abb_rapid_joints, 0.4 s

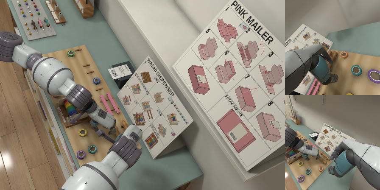R joints 110 68 -86 95 104 -53 5, 755 -346 294, -12 29 -95, 92 40 0, 26, tips 21 35 153, 30 81 155, 6 81 155. L joints 86 15 -75 88 39 -66 32, 770 -164 89, 7 9 -99, -79 61 0, 28, tips 22 -24 153, 22 -92 154, 9 -54 93. Torso joints 476. Base. Camera 403 -839 1388, 39 48 -79, 88 -45 16
T_ROB_R: MoveAbsJ [110.3,68.0,-86.2,94.9,104.4,-52.9,4.6], vmax, fine, tool0;
T_ROB_R: g_MoveTo 26.2;
T_ROB_R: Set_thumb [21.1,34.5,153.2];
T_ROB_R: Set_index [30.1,80.9,154.7];
T_ROB_R: Set_middle [5.6,81.4,154.6];
T_ROB_L: MoveAbsJ [85.8,15.0,-75.5,87.7,38.7,-66.1,32.2], vmax, fine, tool0;
T_ROB_L: g_MoveTo 28.5;
T_ROB_L: Set_thumb [21.6,-24.1,153.0];
T_ROB_L: Set_index [21.7,-91.9,154.3];
T_ROB_L: Set_middle [8.6,-54.0,92.9];
Set_torso [476.0];
Set_base [0.0,0.0,0.0];

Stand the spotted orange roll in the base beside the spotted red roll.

T_ROB_R: MoveAbsJ [110.3,67.9,-86.2,94.9,104.4,-52.8,4.6], vmax, fine, tool0;
T_ROB_R: g_MoveTo 26.3;
T_ROB_R: Set_thumb [21.0,34.7,153.2];
T_ROB_R: Set_index [30.1,81.4,154.6];
T_ROB_R: Set_middle [5.6,81.5,154.6];
T_ROB_L: MoveAbsJ [89.7,7.6,-86.1,84.5,27.1,-63.0,21.3], vmax, fine, tool0;
T_ROB_L: g_MoveTo 28.3;
T_ROB_L: Set_thumb [21.5,-24.3,153.0];
T_ROB_L: Set_index [21.6,-91.7,154.3];
T_ROB_L: Set_middle [8.6,-54.2,92.4];
Set_base [0.1,0.1,0.0];
